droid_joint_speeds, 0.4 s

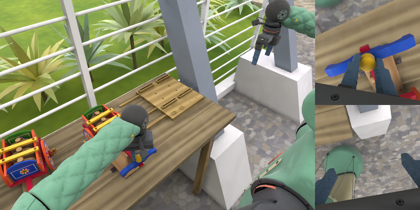R joints 126 86 -95 134 -66 110 -128, 450 -439 302, 0 0 -100, 0 -100 0, 110. L joints 108 63 -104 138 -83 85 -142, 517 241 118, 0 0 -100, 59 81 0, 24. Torso joints 554. Base. Camera 103 526 833, 54 -50 -67, -68 -73 0

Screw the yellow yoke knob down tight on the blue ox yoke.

[0.00, 0.00, 0.00, 0.00, 0.00, 0.00, 0.00, 0.00, 0.00, 0.00, 0.00, 0.00, 0.00, 0.00, -0.01, 0.65, 0.000, 0.000, 0.000, 0.000]
